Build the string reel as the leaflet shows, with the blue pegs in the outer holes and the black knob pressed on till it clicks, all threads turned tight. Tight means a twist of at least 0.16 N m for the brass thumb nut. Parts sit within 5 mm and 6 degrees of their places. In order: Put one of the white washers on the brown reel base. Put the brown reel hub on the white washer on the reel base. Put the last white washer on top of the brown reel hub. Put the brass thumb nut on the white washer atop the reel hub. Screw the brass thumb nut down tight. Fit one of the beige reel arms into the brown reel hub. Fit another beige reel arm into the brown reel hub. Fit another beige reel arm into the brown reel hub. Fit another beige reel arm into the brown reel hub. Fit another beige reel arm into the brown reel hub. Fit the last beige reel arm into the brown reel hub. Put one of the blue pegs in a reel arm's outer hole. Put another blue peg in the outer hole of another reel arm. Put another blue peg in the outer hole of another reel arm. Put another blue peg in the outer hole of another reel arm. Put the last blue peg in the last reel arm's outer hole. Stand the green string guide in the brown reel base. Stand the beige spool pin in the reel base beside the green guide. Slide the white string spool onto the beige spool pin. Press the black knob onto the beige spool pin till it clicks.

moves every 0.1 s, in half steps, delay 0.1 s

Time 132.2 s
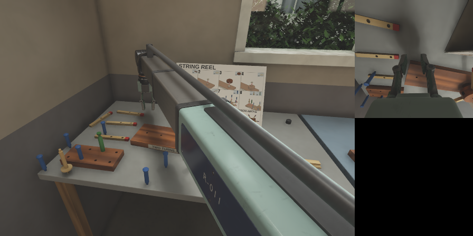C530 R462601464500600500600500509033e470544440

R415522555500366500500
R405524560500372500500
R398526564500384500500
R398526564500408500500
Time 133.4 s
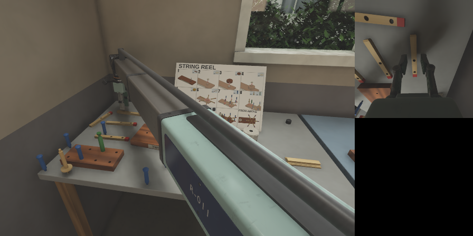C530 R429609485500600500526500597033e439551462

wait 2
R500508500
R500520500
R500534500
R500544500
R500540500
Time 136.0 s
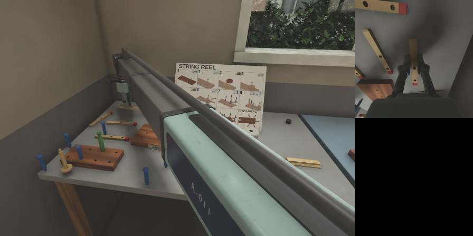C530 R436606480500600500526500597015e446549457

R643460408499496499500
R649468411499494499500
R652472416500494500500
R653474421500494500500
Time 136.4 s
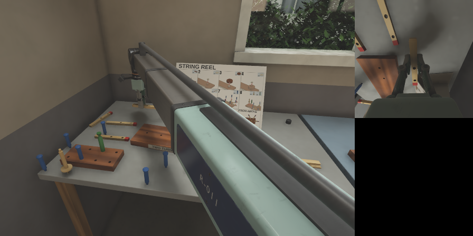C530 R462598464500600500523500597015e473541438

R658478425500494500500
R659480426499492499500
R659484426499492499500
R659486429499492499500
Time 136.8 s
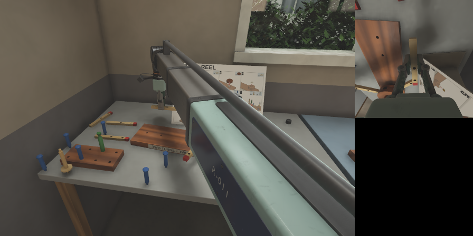C530 R484595453499600500520500598015e490539429

R659486429500494500500
R659486429500494500500
R659488429500494500500
R659488429500494497500
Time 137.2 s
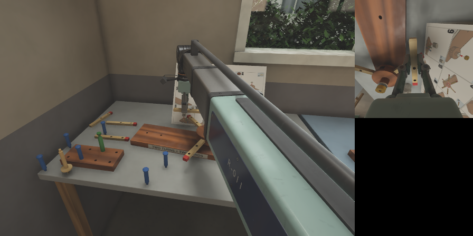C530 R510592442499600500516500599015e513537417

R661490427500494497500
R658492425500494497500
R655498422499494499500
R643510417500494500500
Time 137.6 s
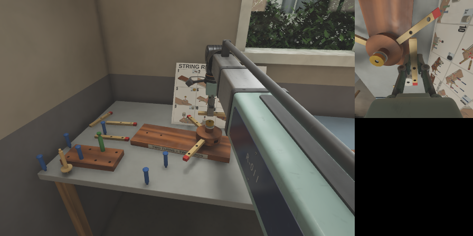C530 R536591430500600500512500599015e536535405

R623524412
R579546413
R536562422
R502562442
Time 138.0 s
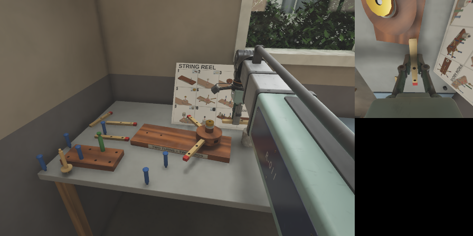C530 R557594416499600500510500600015e554538391

R488550462
R488528481
R492514490
hold
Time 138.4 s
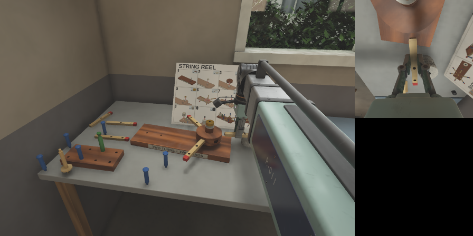C530 R557602408500600500510500600015e553545383

hold
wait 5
R497500500
R494500500
R490500499
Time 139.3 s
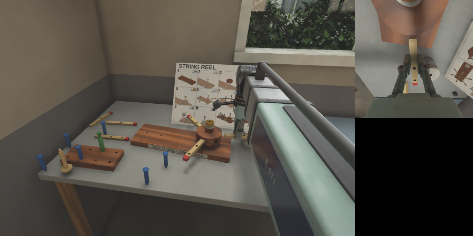C530 R556603408500600500510500600015e552546383

R487500499
R486500501
R485500502
R485500502
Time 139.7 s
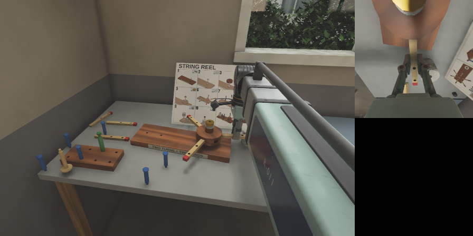C530 R554603408500600500510500600015e551546383

R485500502
R486500501
R486500501
R485500502
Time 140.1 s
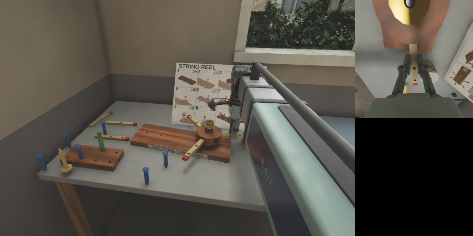C530 R552603408500600500510500600015e549546383

R485500502
R485500502
R486500501
R486500501
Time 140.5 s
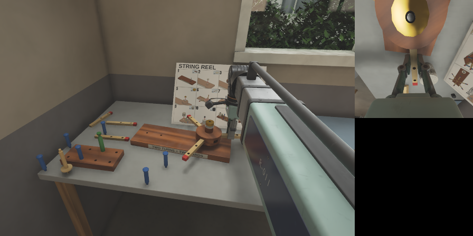C530 R549603408500600500510500600015e547546383

R486500501
R485500502
R485500502
R487500502
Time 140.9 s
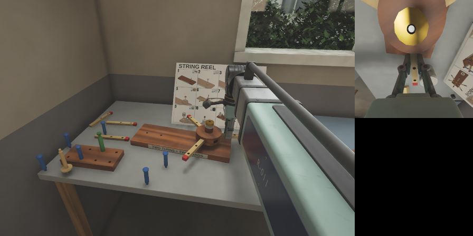C530 R547603409500600500510500600015e545546383

hold
hold
hold
R498500493500512500500
R498500487500522500500
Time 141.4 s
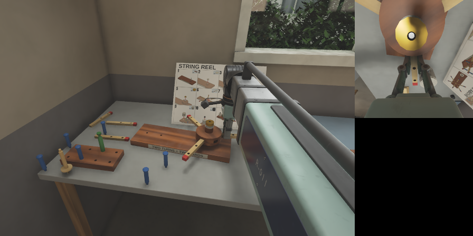C530 R546603409500600500510500600015e544546384

R496500480500532500500
R496500480500532500500
R497500486500524500500
hold
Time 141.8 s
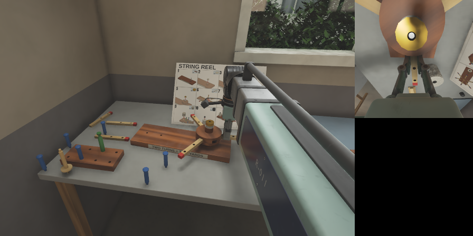C530 R545603406500600500524500597015e543546381

hold
hold
hold
R500500500500500500512
hold
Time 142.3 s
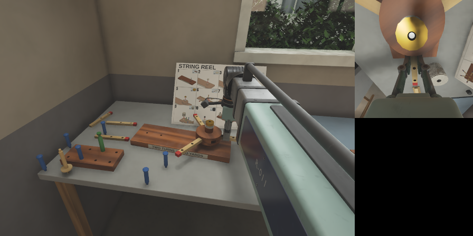C530 R545603405500600500529500596015e543546380

hold
hold
R500492500
R500478500
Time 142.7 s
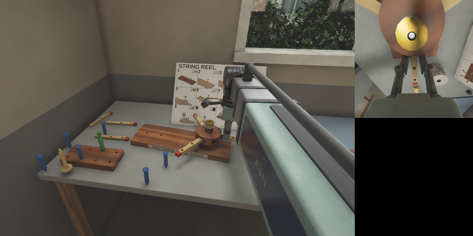C530 R545603405500600500529500596027e543546380

R496448502
R490414505500498500500
R471394514500494500500
R445394525499490501500
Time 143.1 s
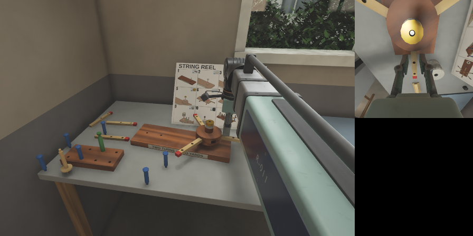C530 R544594406500600500529500596027e543540380

R411418541499482501503
R381450554499474501500
R360484565500464503500
R352508568500456503500
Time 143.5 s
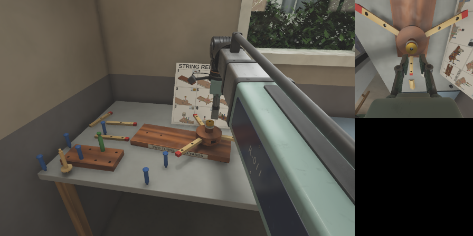C530 R530581412499600500519500598030e533528386

R349522568502450504500
R349528568503448503500
R349532568503446503500
R350534569503446503500
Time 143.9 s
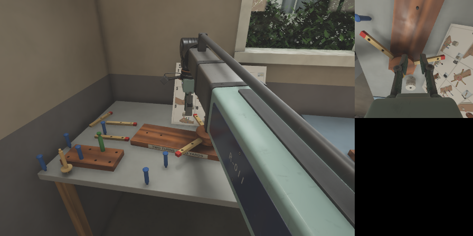C530 R506584423498600500491500600030e513529397

R352534568502446504503
R352534568503446506500
R350534566503446506500
R350536566504446504500
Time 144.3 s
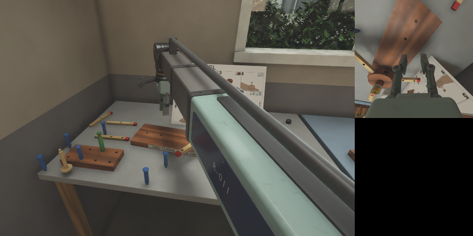C530 R482590434496600501462498592033e493534409

R350538566503446503500
R352536568504446504500
R352536568504446504500
R352536568504446504500
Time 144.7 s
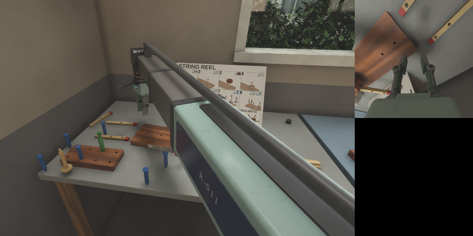C530 R457596445494600501436496576033e472539420

R352536568504448504500
R352536568503452503500
R352536568503458503500
R353536566503466503500
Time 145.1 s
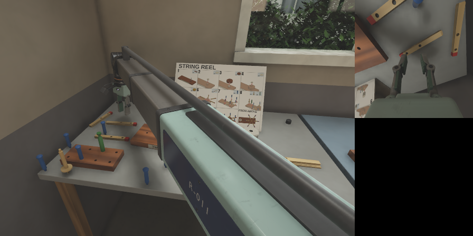C530 R433602456493600501417493555033e451544432

R360534562503474503500
R375530557503484503500
R400524544501490501500
R429516533
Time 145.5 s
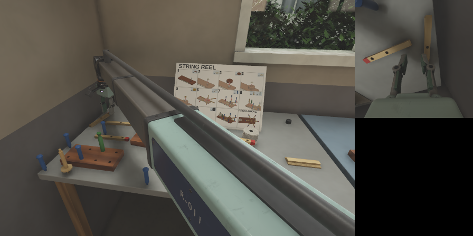C530 R411607466492600501410492542033e430549443

R456510519
hold
hold
hold
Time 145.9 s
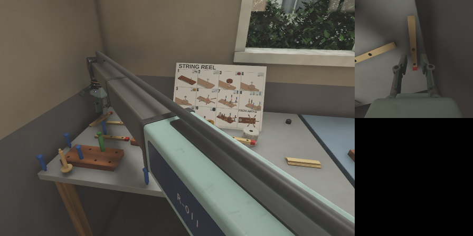C530 R404609470492600501409492541033e421551448

R500500500
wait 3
R499510501500498494500
R497520503500498492500
R497534503499496486500
R497542503499496486500
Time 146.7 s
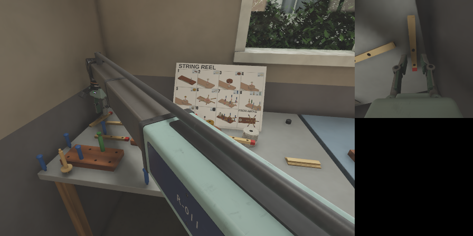C530 R404611470494600501409494540033e420552448

R499540501499496489500
R499532501
R500518500
hold
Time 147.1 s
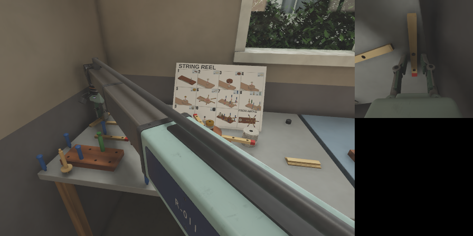C530 R403617470500600500408500539033e416558449

R500504500
R500502500500500500475
hold
hold
hold
